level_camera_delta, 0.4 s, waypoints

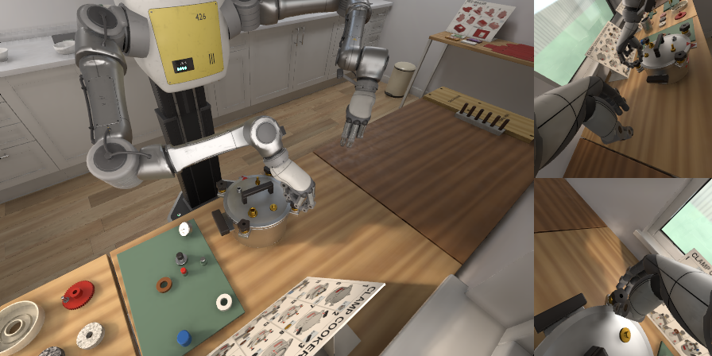R 93 545 449, 0 100 1, 83 1 -55, 25, tips 15 30 134, 26 72 135, 7 70 135, -11 45 63. L 268 471 655, 0 100 0, 30 0 96, 32, tips 15 -27 135, 26 -74 136, 7 -75 136, -11 -43 71. Base. Camera 703, 1 71 71, 100 -2 0

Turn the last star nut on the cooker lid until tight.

R501499500499564501488t500500500i500500500m501500500r500500501 L501500500500500500499t500500500m500500500r500500500 B500500500
